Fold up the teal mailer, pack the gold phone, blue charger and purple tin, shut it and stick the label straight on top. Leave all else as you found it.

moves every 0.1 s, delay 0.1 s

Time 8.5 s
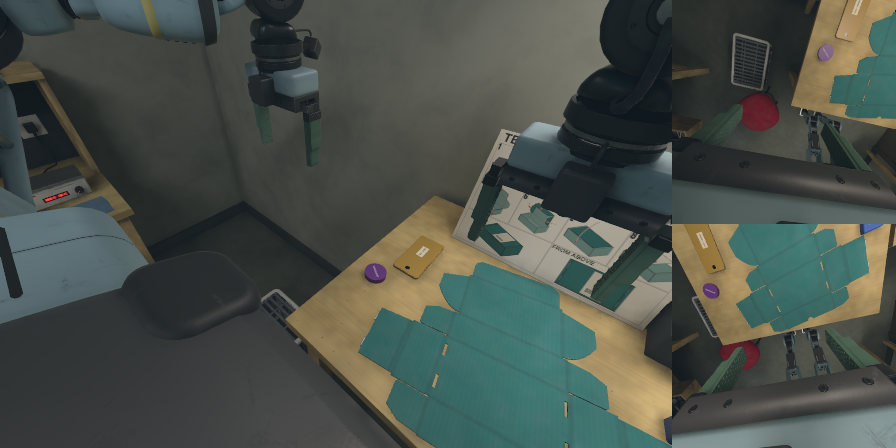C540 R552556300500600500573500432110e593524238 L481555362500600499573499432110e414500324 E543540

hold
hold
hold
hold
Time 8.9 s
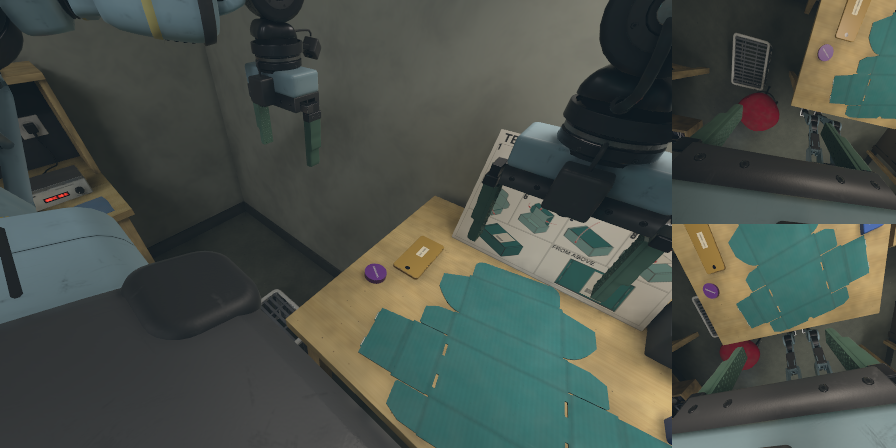C540 R552556300500600500573500432110e593524239 L481555362500600499573500432110e413500325 E543540

E498501
E482505
E452513
E418522
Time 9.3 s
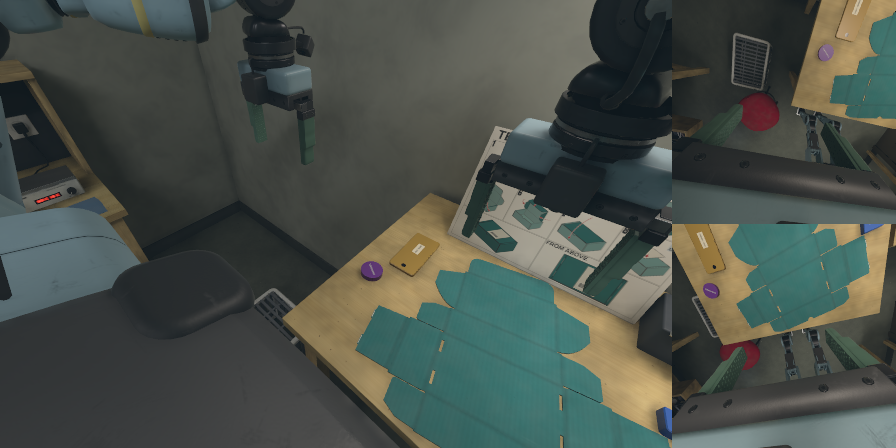C541 R549556302500600500576500435110e592524242 L476554361500600499575500434110e410500321 E541541

E391529
E379532
E385531
E408525
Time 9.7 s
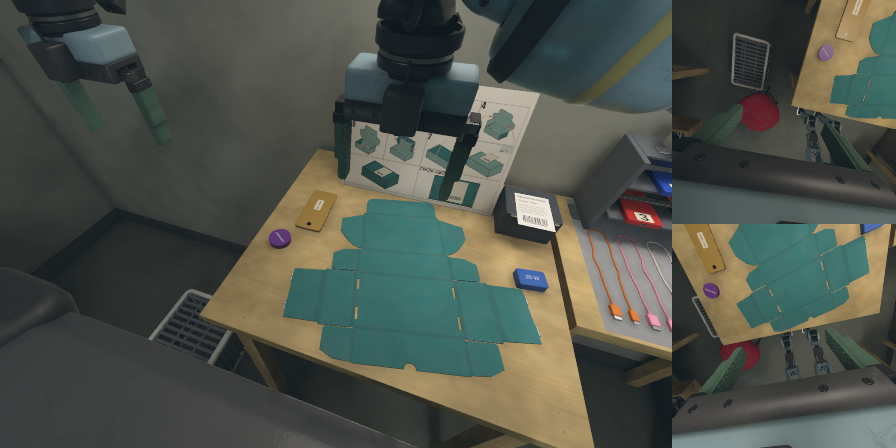C548 R512553317500600500597500474110e576521283 L419552338500600499597500474110e377497274 E515548

E443515
hold
hold
hold
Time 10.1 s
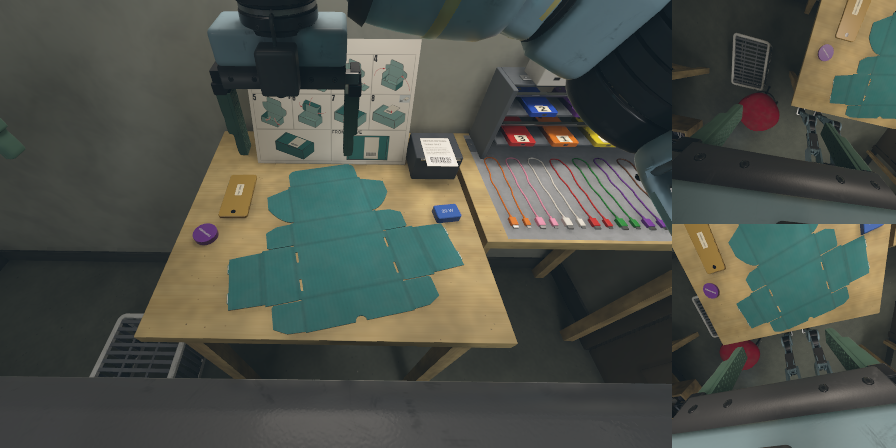C551 R489552318500600500600500500110e560520301 L394550315500600500600500499110e370496242 E500552

hold
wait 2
R499495522508514513493e523492498
R499490543516527527485e544495498
R502487546513532534500
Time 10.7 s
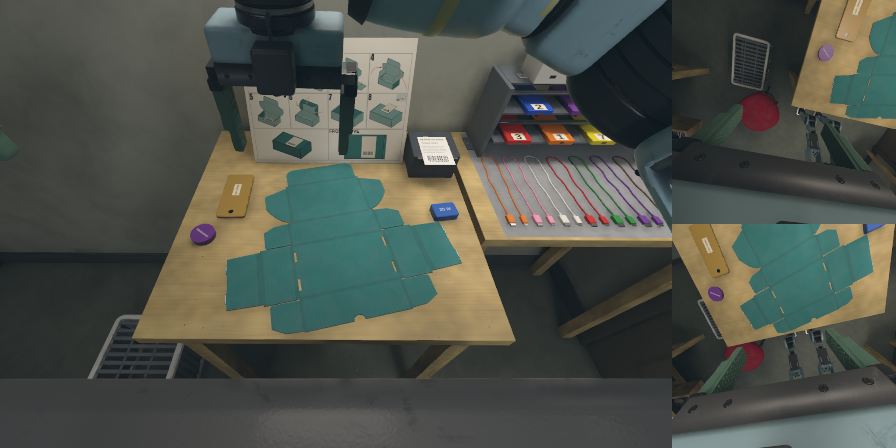C552 R488551322493600505599507492110e564518301 L394550315501600500600499500110e370496242 E500552

R502488537506532538491
R500492524496530540500
R500499511487527541493
R501506500478524540500
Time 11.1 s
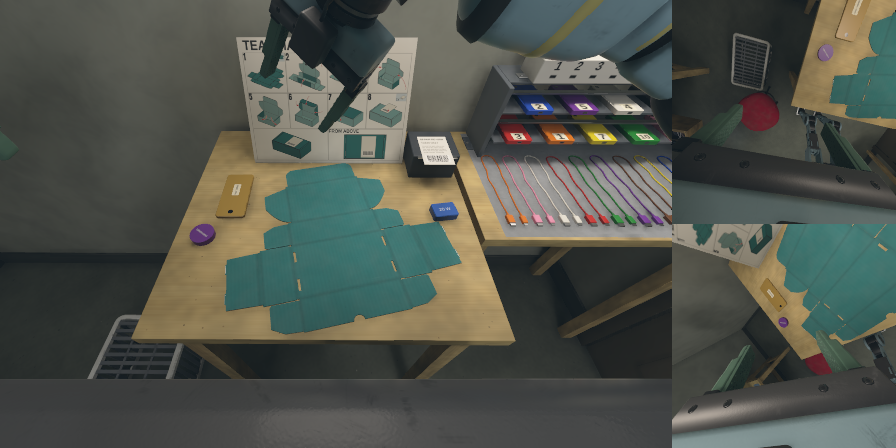C552 R488546337451583527568556452086e584527300 L394550315501600500600499500110e370496242 E500552

R502510491470521538493
R503514483463518535500
R503517479459516532494
R504518477456514529500e524544479
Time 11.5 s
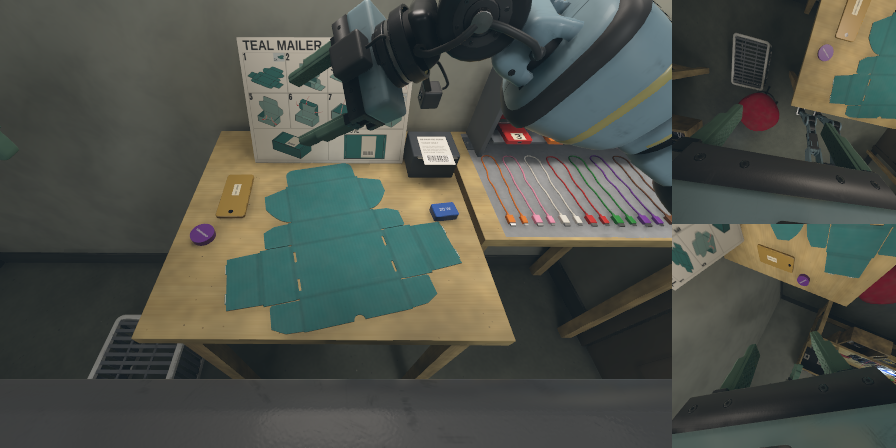C552 R489550334419555520512549414072e599549296 L394550315501600500600499500110e370496242 E500552

R506517477454512526495e521540477 L500502499501499498495
R506515479457509522500e517535477 L499513495504493489500
R506515481460507519500e514530479 L498525490507486479500e470544471
R504512484465505515495 L499528490508484476494e469556469
